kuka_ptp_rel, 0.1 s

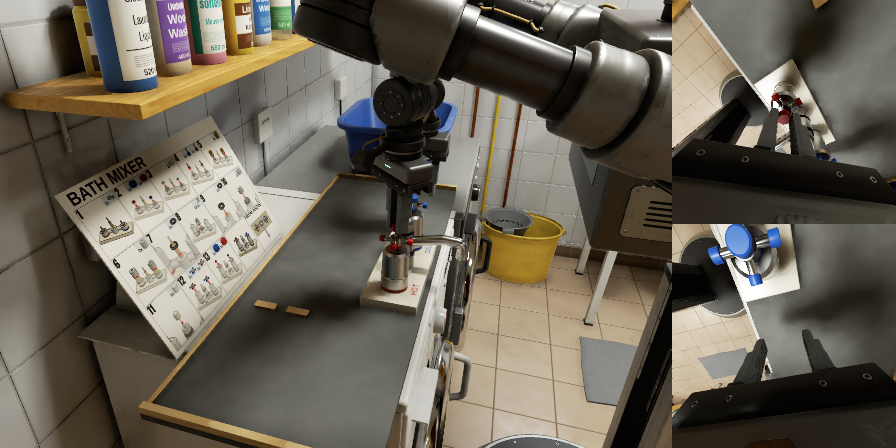R joints 110 23 -116 128 -65 4 102, 414 -166 968, 0 0 -100, 100 -1 0, 50. L joints 111 12 -105 123 -70 11 64, 408 86 1011, 0 0 -100, 70 -71 0, 17. Torso joints 757. Base. Camera 275 831 1407, 27 -84 -47, -95 -31 -1

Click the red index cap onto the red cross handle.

L: PTP_REL {A1 -0.25, A2 0.02, A3 -0.15, A4 0.00, A5 0.04, A6 -0.31, A7 -0.06}
L: GRIP(8.2)
